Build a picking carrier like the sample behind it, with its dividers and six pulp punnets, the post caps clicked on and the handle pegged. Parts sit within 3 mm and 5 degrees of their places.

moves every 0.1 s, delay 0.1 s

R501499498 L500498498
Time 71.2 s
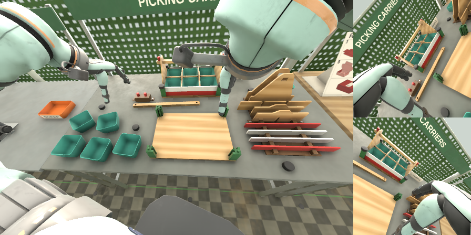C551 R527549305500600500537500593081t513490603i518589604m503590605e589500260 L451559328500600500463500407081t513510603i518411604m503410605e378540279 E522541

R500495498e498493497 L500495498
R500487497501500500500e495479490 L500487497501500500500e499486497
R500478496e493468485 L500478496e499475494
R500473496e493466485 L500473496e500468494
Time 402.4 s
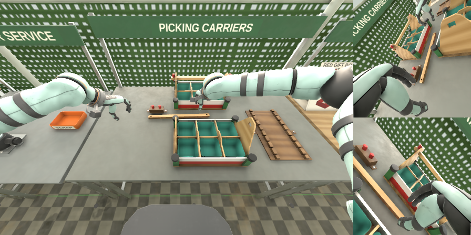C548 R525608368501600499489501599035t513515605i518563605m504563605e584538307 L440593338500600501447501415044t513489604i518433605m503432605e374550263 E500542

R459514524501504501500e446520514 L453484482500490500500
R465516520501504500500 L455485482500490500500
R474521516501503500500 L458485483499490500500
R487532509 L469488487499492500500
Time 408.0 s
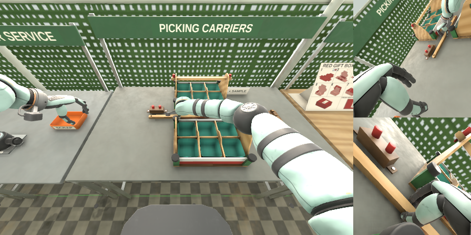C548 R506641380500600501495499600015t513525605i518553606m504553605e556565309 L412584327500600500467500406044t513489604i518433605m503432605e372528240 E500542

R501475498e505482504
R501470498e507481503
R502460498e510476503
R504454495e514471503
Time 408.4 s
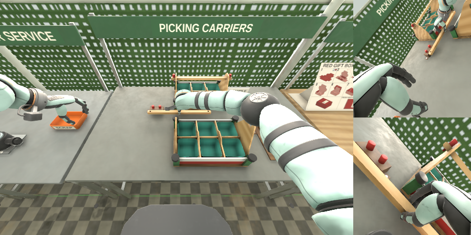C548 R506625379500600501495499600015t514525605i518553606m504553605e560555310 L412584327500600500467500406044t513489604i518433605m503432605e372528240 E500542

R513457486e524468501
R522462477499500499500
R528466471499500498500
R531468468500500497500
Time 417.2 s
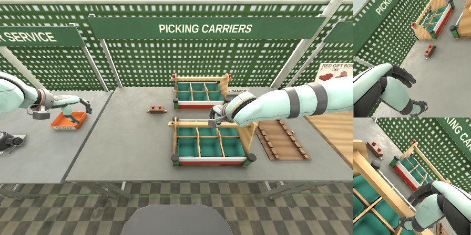C548 R542597333499600502494498600035t513516604i518563605m504563606e611525288 L415587332500600500469500405038t513486604i517436606m503435605e370539249 E500542

R526479505500495500500 L531520536501495500500t500497500m500501500
R542487507500493499500 L533521537501494501500t500489498i500508498m500503499
R550490508500492499500 L534521537501494501500t500499500i500502500m500501500
R552491509499492500500 L534520537501494500500t500492498i500506499m500504499
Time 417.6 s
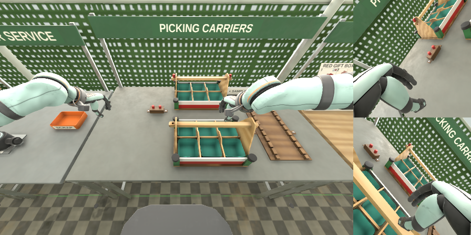C548 R555589336500600502486498599035t513516604i518563605m504563606e622523273 L428597348500600499477499403026t513479604i517442605m503439605e378557270 E500542

R552492509499491500500 L532521537501494500500t500504501i500497501m500500501
R551492509500491499500 L531522537501494501500
R549492510500491499500 L531522537501494500500
R546492509500492499500 L531522538501494500500
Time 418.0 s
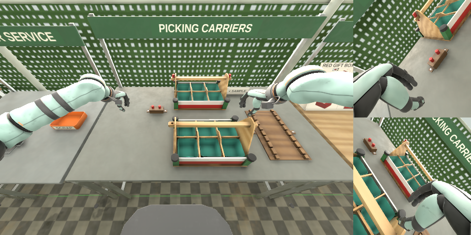C548 R578586341499600500473499596035t513516604i518563605m504563606e629525260 L442607365500600499486499401028t513481604i517441605m503440606e393568287 E500542

R535493506500494499500 L531522538501494500500
R522495503500496499500 L531521537501494500500
R510497501 L529521536502495501500
R502498499500499499500 L527520534502495500500
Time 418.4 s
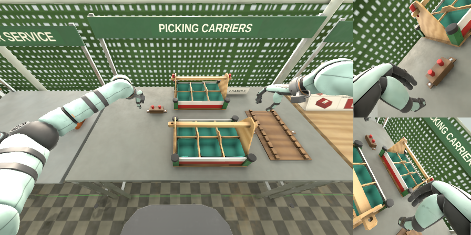C548 R591584344499600500466500594035t513516604i518563605m504563606e630526256 L455618382500600498495498400030t513482605i517440606m503439606e414573300 E500542

L521515526501496500500
L513509516501497500500
L505503506
hold
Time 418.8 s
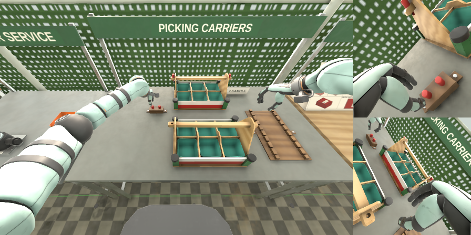C548 R592584343500600500465500594035t513516604i518563605m504563606e630526256 L464624393500600499501499400030t513482605i517440606m503439606e428573304 E500542

hold
L498499499
hold
hold
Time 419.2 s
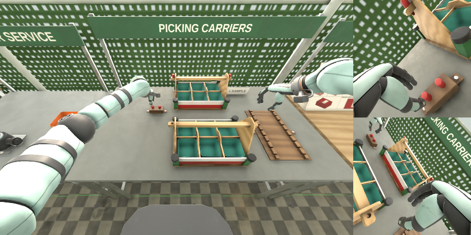C548 R592584344500600500465500594035t513516604i518563605m504563606e630526256 L464624393500600499501499400030t513482605i517440606m503439606e429573304 E500542

hold
hold
R498498499 L498498498
R497498499 L497498499
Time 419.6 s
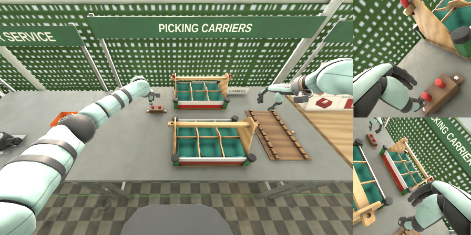C548 R591584344500600500465500594035t513516604i518563605m504563606e630526256 L463624393500600499501499400030t513482605i517440606m503439606e428573304 E500542

L497498499
hold
hold
L499504498
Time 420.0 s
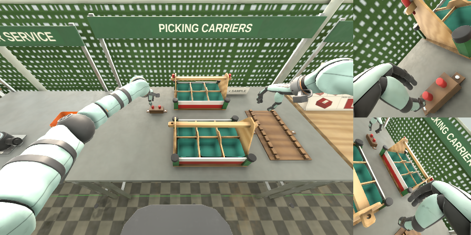C548 R591584344500600500465500594035t513516604i518563605m504563606e630526256 L463624393500600499501499400030t513482605i517440606m503439606e428573304 E500542

L499510498
L500512498
L499512498
L499511498
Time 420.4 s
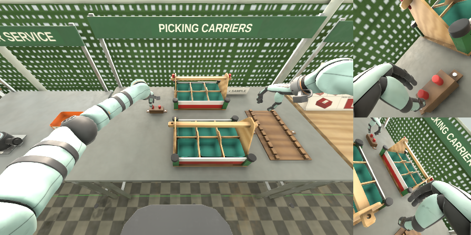C548 R591584344500600500465500594035t513516604i518563605m504563606e630526256 L463631393500600499501499400030t513482605i517440606m503439606e430576303 E500542

L499509498
L499505499
hold
hold
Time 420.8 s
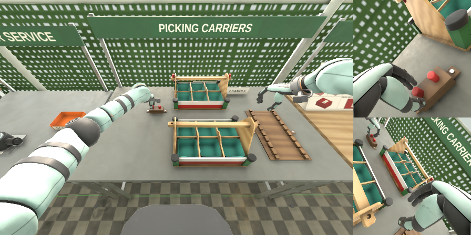C548 R591584344500600500465500594035t513516604i518563605m504563606e630526256 L463633393500600499501499400030t513482605i517440606m503439606e431577303 E500542

hold
Lt500494500i500506500m500506500
L499498498
Lt500494500i500506500m500506500
Lt500495500i500506500m500506500
Lt500496500i500506500m500506500
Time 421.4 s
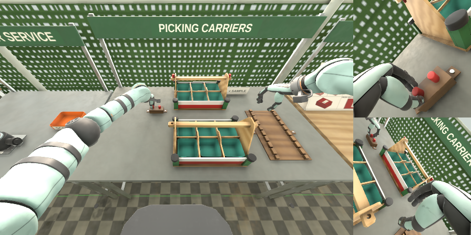C548 R591584344500600500465500594035t513516604i518563605m504563606e630526256 L463633393500600499501499400018t513476605i517446606m503446606e431577303 E500542

Lt500496500i500506500m500506500
Lt500500499i500501499m500506499
Lm500506499
Lm500506499
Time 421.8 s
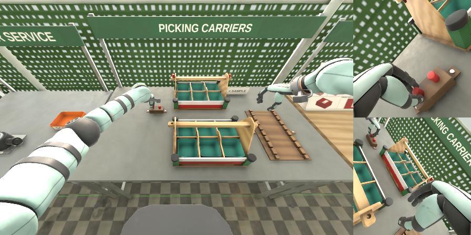C548 R591584344500600500465500594035t513516604i518563605m504563606e630526256 L463633393500600499501499400012t513475605i518449606m503453606e431577303 E500542

Lt500496500i500504500m501500500
Lt500491499i500506499
Lt500492499
Li500506498m500501499
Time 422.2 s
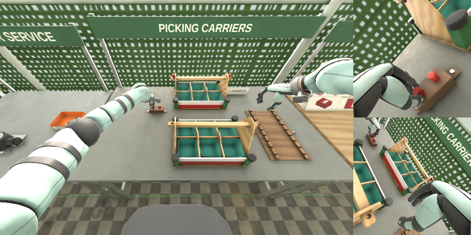C548 R591584344500600500465500594035t513516604i518563605m504563606e630526256 L463633393500600499501499400010t512474605i518449606m504454606e431577303 E500542

Lt501494498m500503499
hold
Lm500502499
hold
